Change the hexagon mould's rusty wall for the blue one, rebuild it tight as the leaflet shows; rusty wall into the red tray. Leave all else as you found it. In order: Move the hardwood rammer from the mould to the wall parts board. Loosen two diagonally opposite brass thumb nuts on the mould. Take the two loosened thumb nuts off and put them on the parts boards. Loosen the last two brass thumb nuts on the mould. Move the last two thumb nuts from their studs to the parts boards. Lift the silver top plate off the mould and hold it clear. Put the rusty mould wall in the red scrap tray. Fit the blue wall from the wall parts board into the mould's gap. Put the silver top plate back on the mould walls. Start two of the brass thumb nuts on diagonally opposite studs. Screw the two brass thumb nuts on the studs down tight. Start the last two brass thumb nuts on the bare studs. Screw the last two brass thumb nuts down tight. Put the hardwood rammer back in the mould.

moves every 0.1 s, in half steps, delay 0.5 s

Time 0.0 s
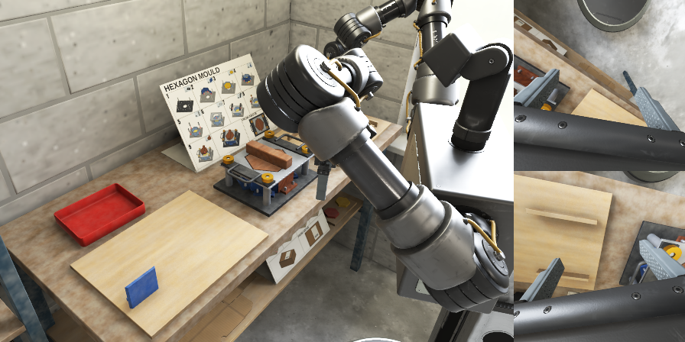C534 R562655559500600500475500403110e618555558 L541645453500600500475500403110e516561396

hold
R500496500 L500496500
R500488500e500490500 L500488500e500490500
R500478500e500478500 L500478500e500478500
R502466499e498464501 L500466500e498464501
R502456499e500456500 L499456498e500456500
R500446500e503450497 L502446499e501450497
R499442498e504450494 L502444499e503448497
R499448498e501452497 L500450500e504452498
R500454500e500454500 L499454498e500454500
R500456500e499456503 L499454498e500454500
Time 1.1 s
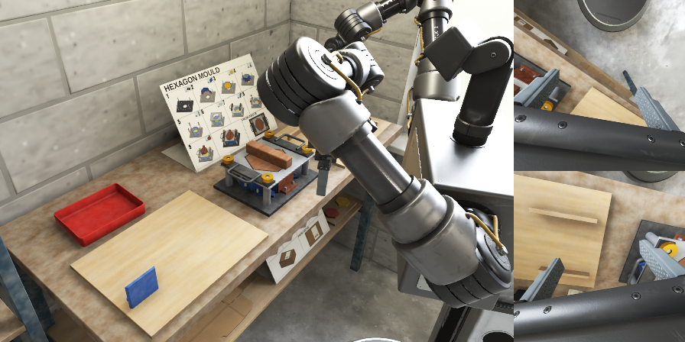C534 R562650559500600500475500403110e618549558 L541639453500600500475500403110e516554396

R500456500e500454500 L500454500e500454500
R500454500e500454500 L500452500e502454499
R502454499e500454500 L502456499e500456500
R500452500e500454500 L502454499e500454500
R499456498e498456501 L500458500e498456501
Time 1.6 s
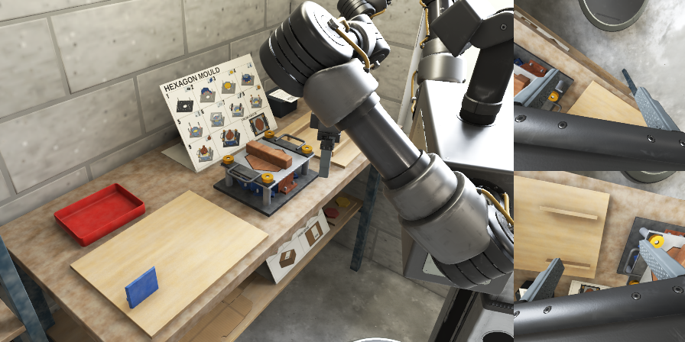C534 R562637559500600500475500403110e619537557 L541627453500600500475500403110e517542396

R500456500e498454501 L500454500e500454500
R500456500e501454502 L500454500e498454501
R500452500e500452500 L499452498e500452500
R500450500e500452500 L499452498e500452500
R502452499e500452500 L499452498e500452500
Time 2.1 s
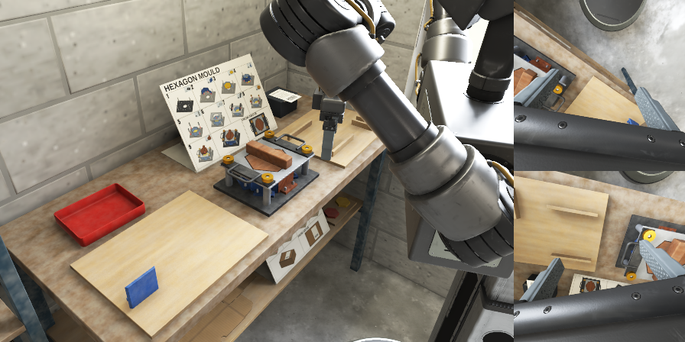C534 R562626559500600500475500403110e619526557 L541615453500600500475500403110e517531396

R499452498e500454500 L500454500e500454500
R499456498e500456500 L500456500e500456500
R500458500e500458500 L500458500e500458500
R500464500e499460503 L500462500e499460503
R500470500e496464506 L500470500e495466504
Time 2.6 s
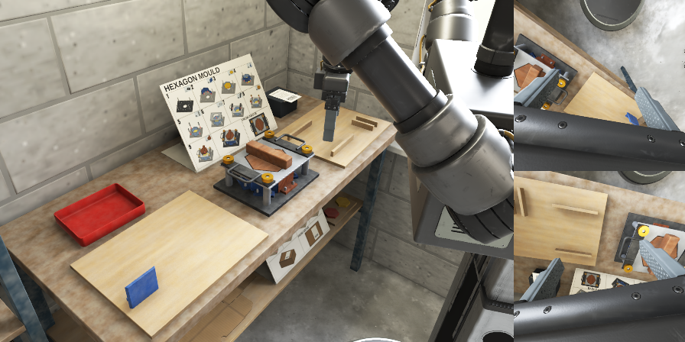C534 R562615559500600500475500403110e619514557 L541604453500600500475500403110e517519396

R500484500e496478506 L502484499e495480504
hold
hold
hold
hold
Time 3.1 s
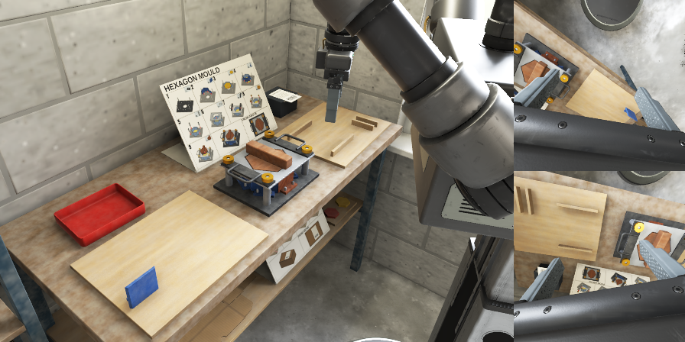C534 R562605559500600500475500403110e618504558 L541594453500600500475500403110e517510396

hold
R501498497 B500500499
B501500492
B502500479
R501500502 B504500462
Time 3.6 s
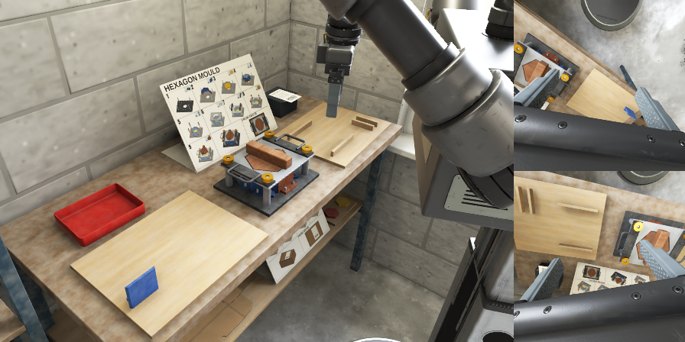C534 R562603559500600500475500403110e618503558 L541593453500600500475500403110e516509396

R503500503 L502500504 B506500448
R506500504 B507500438
B507500430
B508499425
L502498499 B508499425
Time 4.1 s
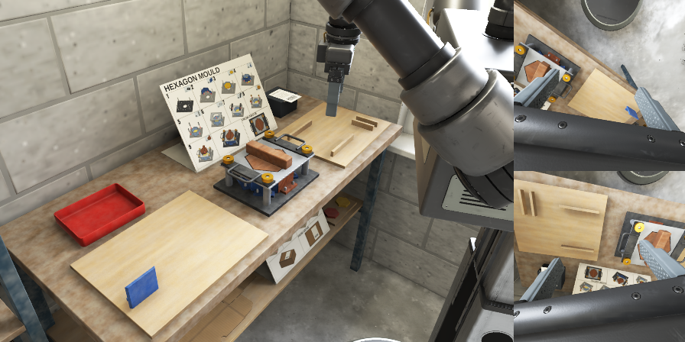C534 R567603560500600500471500404110e625503558 L542592455500600500472500404110e514509402

B507499431
B507500437
B506500447
B504500460
L497500497 B502500475
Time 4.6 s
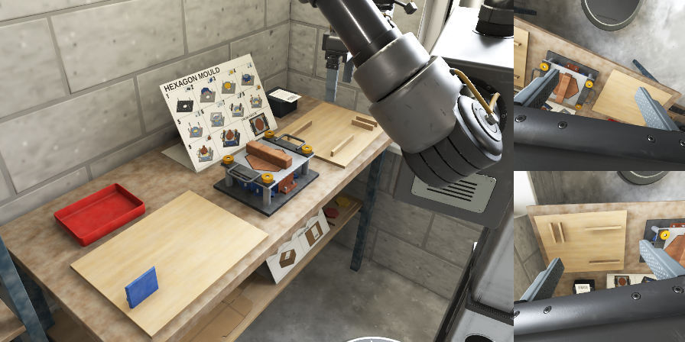C534 R598603570500600500449500414110e655503552 L548592474500600500449500414110e508509430

R497498497
R495498498
L497500497
hold
hold
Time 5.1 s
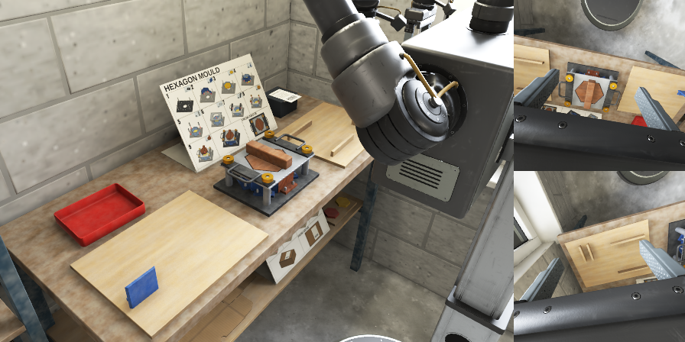C534 R624603571500600500434500425110e674503544 L557592487500600500434500425110e509509449

hold
hold
hold
hold
hold
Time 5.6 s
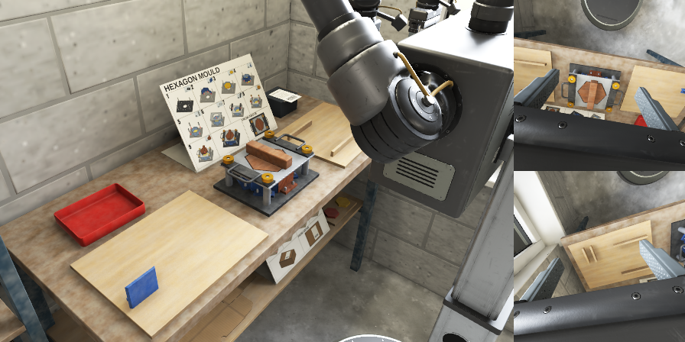C534 R624603571500600500433500426110e674503544 L556592487500600500433500426110e508509449

hold
hold
R503500501
R505502502499504503500
R511504506500508504500
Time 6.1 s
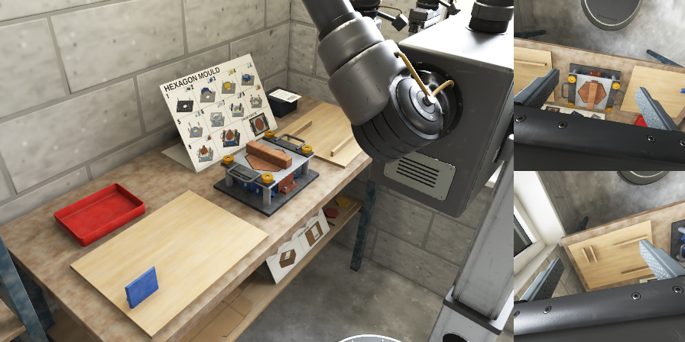C534 R624603571500600500433500426110e674503544 L557592487500600500433500425110e509509449

R516508508499510509500
R522512512498512512500
R525518514497516514500
R527526513495518515500
R526532511493518516500e564558504
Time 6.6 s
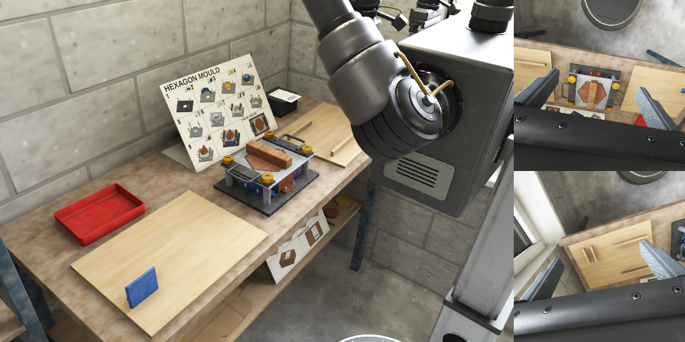C534 R625604571499600500431499427110e676504544 L557592487500600500433500425110e509509449

R523542510490520519500e568572507
R516550508489520520500e567584511
R510560503487518521500e560594514
R499570498487514521500e552604517
R485578491484512519500e542612524
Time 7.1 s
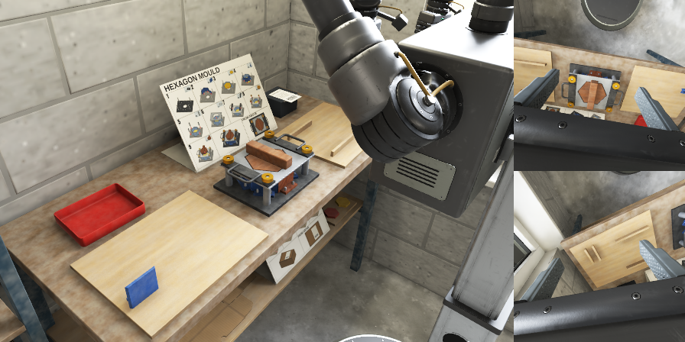C534 R631609575487599497423488437110e689514545 L557592487500600500433500425110e508509449

R469582487482510520500e525618531
R450584479480504519500e509620537
R436584474481500516500e491622542
R420580468482494514500e473620550
R408574464483488511500e454608556
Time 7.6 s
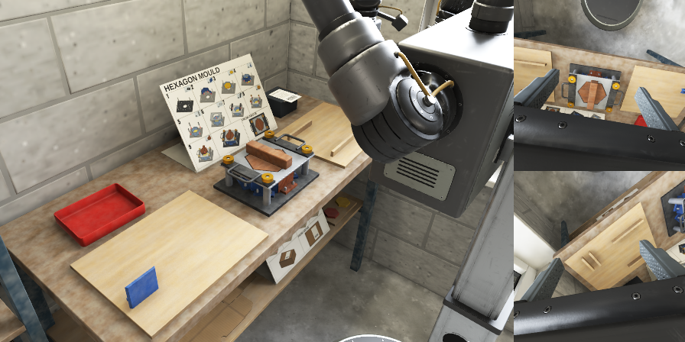C534 R633624575468594489419467451110e704538548 L557592487500600500433500426110e508509448

R399568459486482508500e433598558
R396560456489480505500e418586559
R392548458493476503500e403564559
R395538461498472501500e389542561
R404528466505470496500e384520554
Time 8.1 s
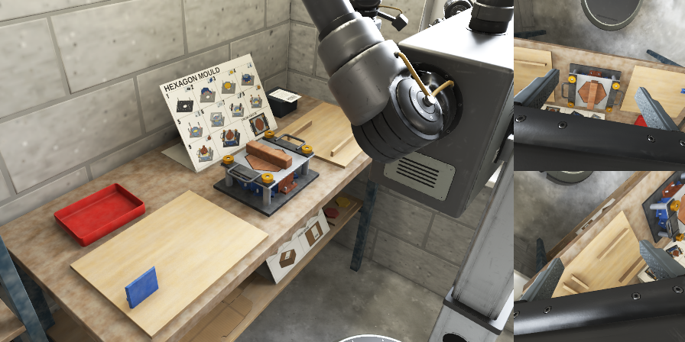C534 R616644569457586473426449457110e700567560 L557592487500600500433500425110e508509449

R410522470510468494500e376504551
R420514479513468490500e377488542
R433508489517470489500e382472533
R442500500523470486500e381460527
R451496511527472487500e390446517
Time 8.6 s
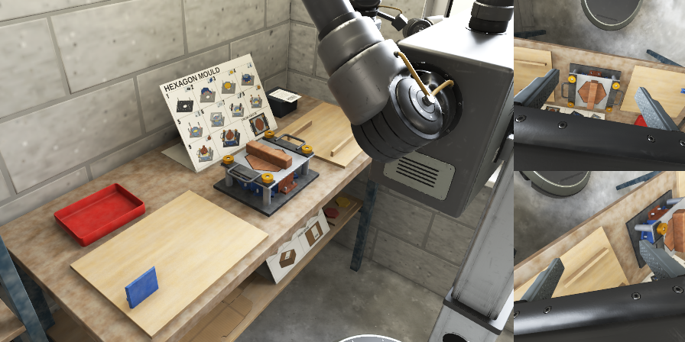C534 R591656559463584460437446445110e676581574 L557592487500600500433500425110e509509449

R461490520527476487500e400440508 Le498500501
R468482528527480487500e409432500
R475480534527482487500e418438495
R478476537528484489500e430438492
R484476539526486489500e442444489
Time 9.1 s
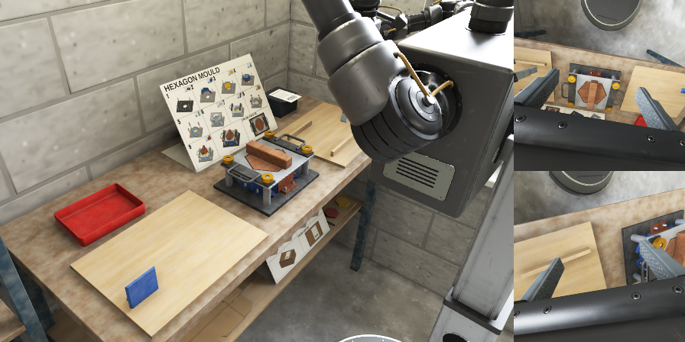C534 R575658557481592467450462422110e646574581 L557593487500600500433500425110e509509448

R487474538524490490500e450446488
R492478533520492492500e461456488
R494478528517494493500e469464489
R496486521513496495500e479474491
R496490512
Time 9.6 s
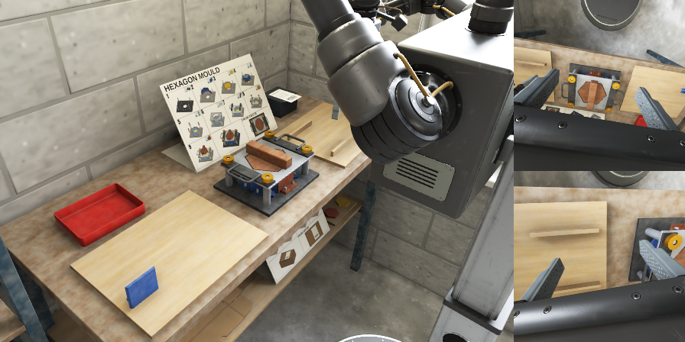C534 R568653565494599487460486409110e628558580 L557592487500600500433500425110e508509449

hold
hold
hold
L489500509500478500500
L475500519500452500500e493502499
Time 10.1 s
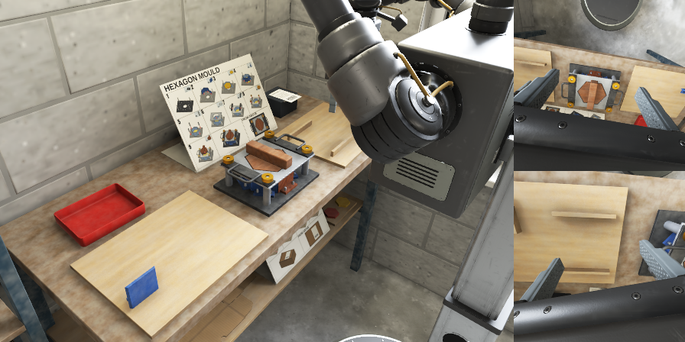C534 R567649571500600500464500407110e621551578 L557592487500600500433500425110e509509449

L461500531500420500500e497494493
L449500540500400500500e493498494
L445500544500388500500e491504499
L445500544500388500500e496502500
L443500545501386502500e496506502
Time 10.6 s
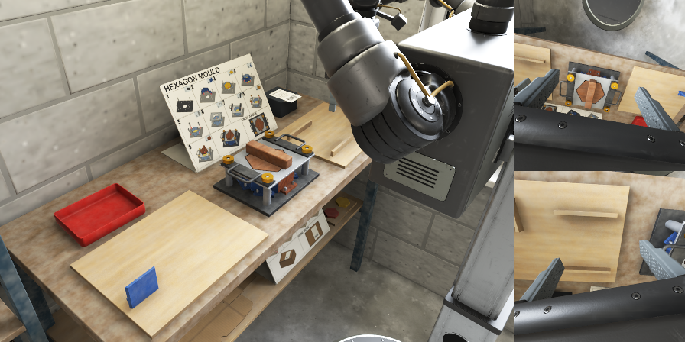C534 R567648571500600500464500407110e621551578 L555592489500600500444500417110e508509448

L443500545501384502500e500506504
L445500544501386502500e500506506
L443500545501386502500e502506510
L443500545501384502500e506508510
L443500545501386502500e508510514
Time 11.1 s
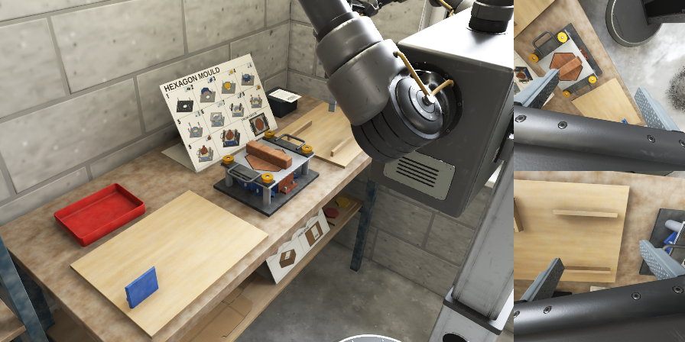C534 R567649571500600500464500407110e621551578 L541592499500600500532499405110e507509448

L443502545501386502500e511510517
L445506544500386500500e511514521
L445518544503384501500e509524527
L445534544501388502500e498544533
L451564539501402502500e484564539
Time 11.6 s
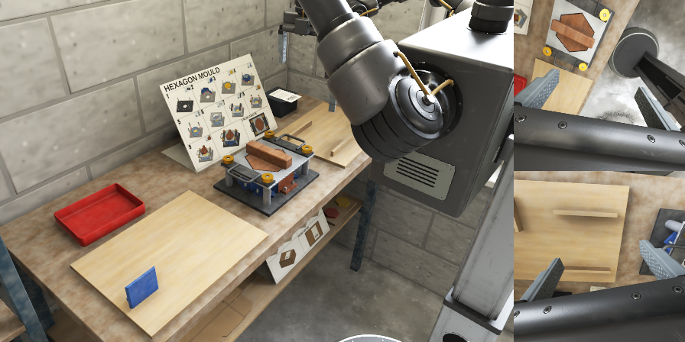C534 R567649571500600500464500407110e621551578 L527592510500600500597500474110e508512451

L461590531500424500500e474576537
L477610518500454500500
L490618506501480502500
L500618500
L503618497
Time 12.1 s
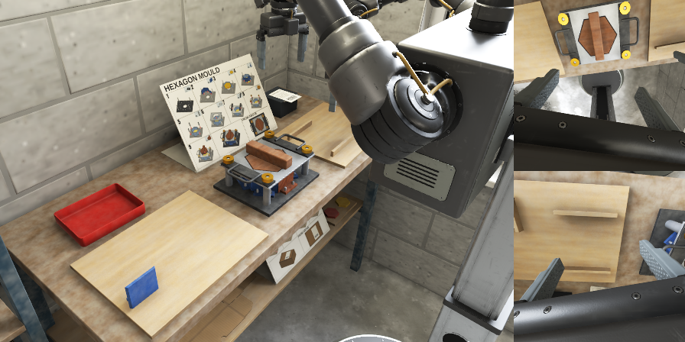C534 R567648571500600500464500407110e621550578 L514599521500600500578500563110e508520458

L502618499
L500612500
L500592500
L499566498
L500534500
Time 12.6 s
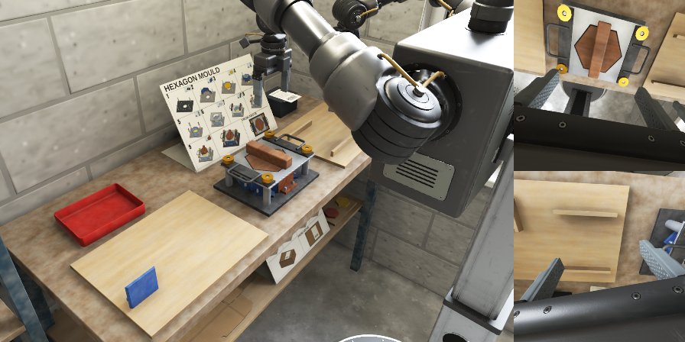C534 R567648571500600500464500407110e621550578 L511627523500600499563501578110e502539465

hold
hold
hold
hold
L499518498500500500460
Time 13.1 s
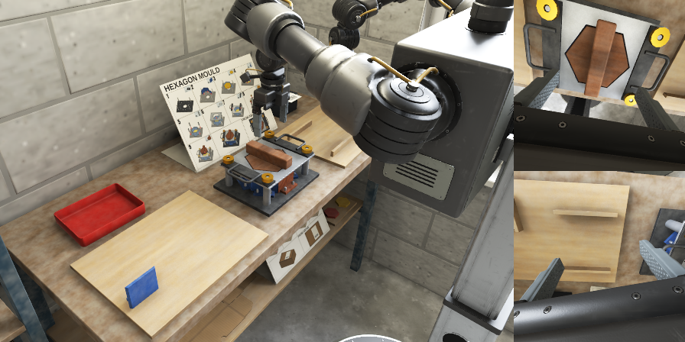C534 R567648571500600499464500407110e621551578 L511648523500600500563500578110e500553468

L497536497502500499460
L496556495502498499460
L494564496500498500460
L497564497500500500471
L499558498500500500500
L500548500
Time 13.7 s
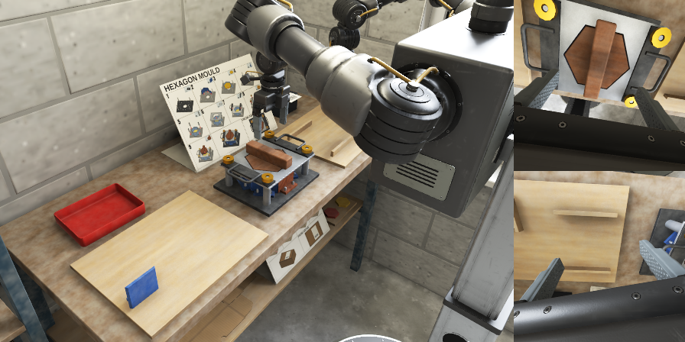C534 R567648571500600500464500407110e621551578 L511650523500600500563500577109e499555468

L502542499
L500532500
L500524500
hold
L502504499
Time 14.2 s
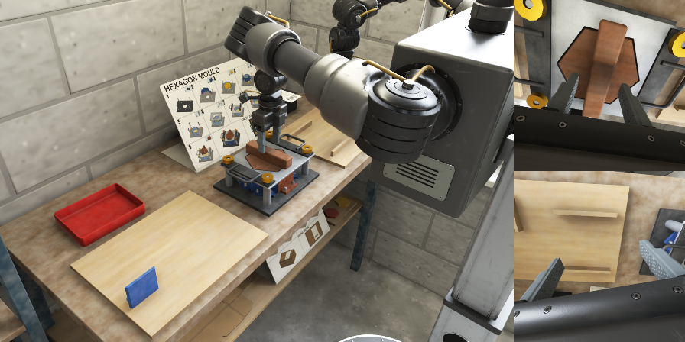C534 R567648571500600500464500407110e621551578 L510664522500600500563500578058e499566469

hold
L499500498500500500460
L500500500500500500460
L500500500500500500460
hold
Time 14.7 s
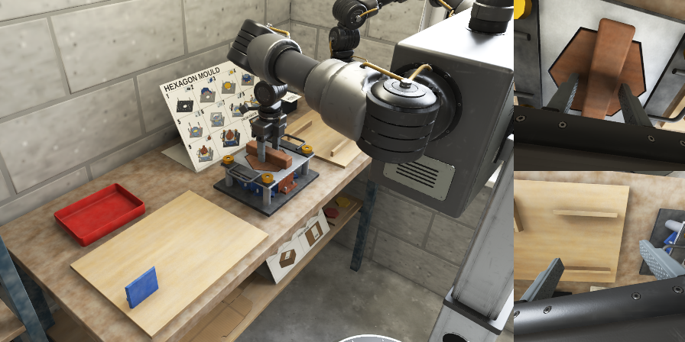C534 R567648571500600500464500407110e621551578 L510670523500600500563500578058e500570470

L500500500500500500460
L500500500500500500466
hold
hold
hold
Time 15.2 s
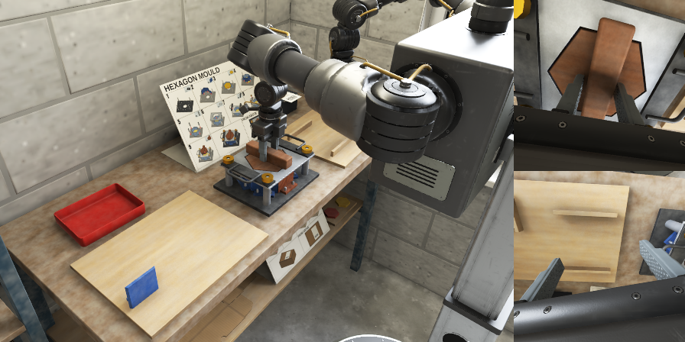C534 R567648571500600500464500407110e621551578 L510671523500600500563500578034e500570470

hold
L500486500
L500474500
L500464500
L499456498
L498438496
L495420493
L477420470
L457432446
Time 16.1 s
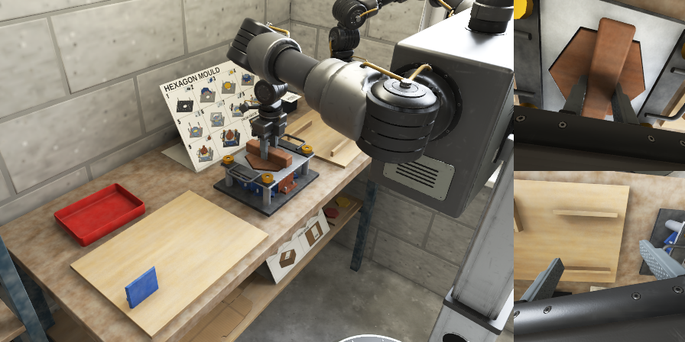C534 R567649571500600499464500407110e621551578 L510668523500600500563500578034e499567469

L438460422
L426482409
L424496404e425482416
L425498405e430484412
L427498407e438482411
